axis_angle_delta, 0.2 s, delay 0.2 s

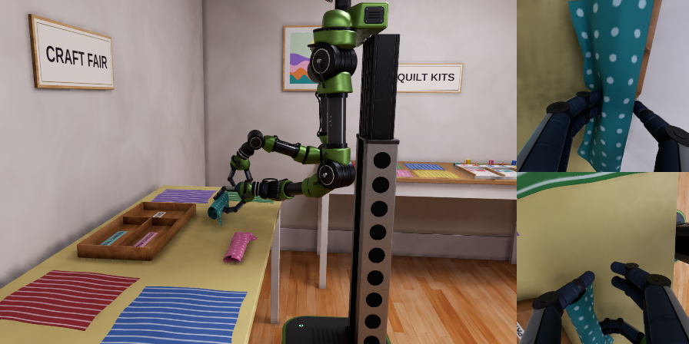R 441 -177 902, 0 0 -100, -99 17 0, 22, tips 0 -20 145, 12 20 147, -12 19 146. L 493 -2 861, 81 0 -58, 58 -3 81, 40, tips 0 48 145, 12 -8 147, -12 -8 148. Base. Camera 229 1702 1326, 7 -98 -18, -100 -7 1

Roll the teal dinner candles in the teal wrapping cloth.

right position: 0.0 0.0 0.0; thumb: 0.0 0.0 0.0; index: 0.0 -0.1 0.0; middle: 0.0 -0.1 0.0
left position: -2.7 0.0 -2.2; rotation: -0.25 0.97 0.04 0.4; gripper: 2.5; thumb: 0.0 -1.3 -0.1; index: 0.0 0.9 -0.4; middle: 0.0 1.2 -0.5
base: 0.0 0.0 0.0
